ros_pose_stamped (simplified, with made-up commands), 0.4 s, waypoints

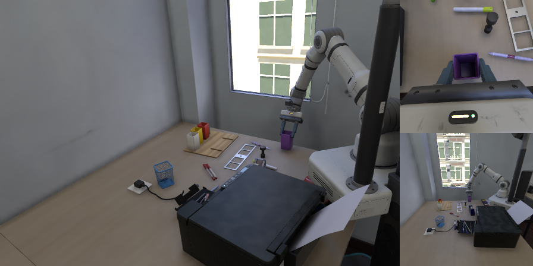R 534 119 89, -43 43 -79, 71 71 0, 50. Base. Camera -758 722 785, 90 -11 -43, -16 -98 -9
pose: {position: {x: 0.5342, y: 0.1191, z: 0.0892}, orientation: {x: -0.362, y: -0.875, z: -0.124, w: 0.297}}
gripper: {position: 0.0496}
base: {forward: 0.0000, left: 0.0000, turn_left: 0.000}

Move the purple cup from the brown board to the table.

pose: {position: {x: 0.5340, y: 0.1182, z: 0.0815}, orientation: {x: -0.362, y: -0.875, z: -0.124, w: 0.297}}
gripper: {position: 0.0456}
base: {forward: -0.0001, left: 0.0000, turn_left: 0.000}
